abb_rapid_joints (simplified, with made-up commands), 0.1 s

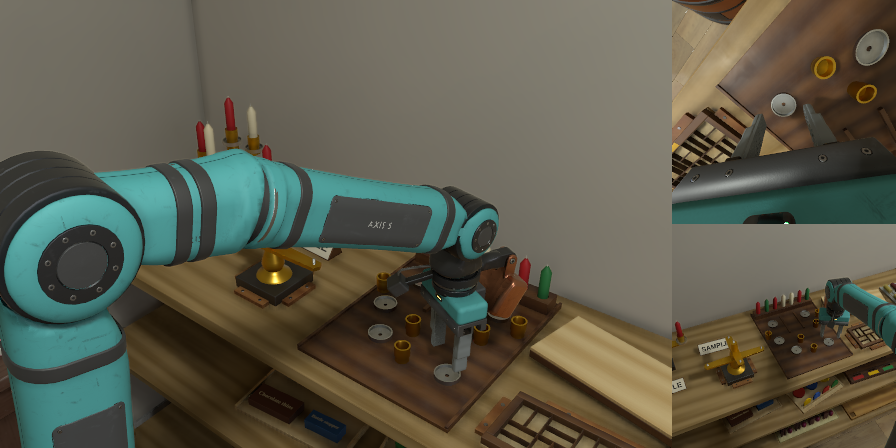R joints 5 0 115 0 65 17, 622 -51 61, 0 0 -100, 38 92 0, 53. Camera -80 -537 782, 60 62 -51, 71 -70 -2
MoveAbsJ [5.2,-0.2,114.8,0.2,65.2,17.2], v10, fine, tool0;
g_MoveTo 53.4;

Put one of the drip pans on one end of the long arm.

MoveAbsJ [5.2,0.6,116.4,0.2,62.8,17.2], v100, fine, tool0;
